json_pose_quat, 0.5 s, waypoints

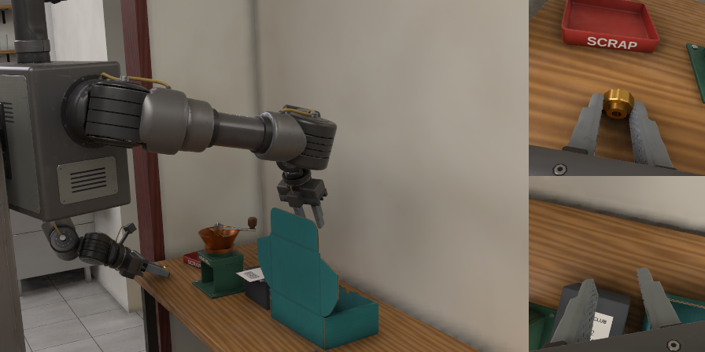R 669 -133 198, 41 9 -91, 20 -98 0, 40. L 500 290 16, 85 -23 -48, -26 -97 0, 27. Base. Camera -558 -1293 664, 67 72 -20, 73 -68 -4
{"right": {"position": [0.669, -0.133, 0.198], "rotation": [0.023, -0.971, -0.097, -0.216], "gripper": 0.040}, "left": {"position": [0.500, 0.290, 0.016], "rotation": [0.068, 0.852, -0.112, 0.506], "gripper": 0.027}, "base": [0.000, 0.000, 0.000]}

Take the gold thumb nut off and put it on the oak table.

{"left": {"position": [0.500, 0.289, 0.018], "rotation": [0.068, 0.853, -0.113, 0.504], "gripper": 0.000}}
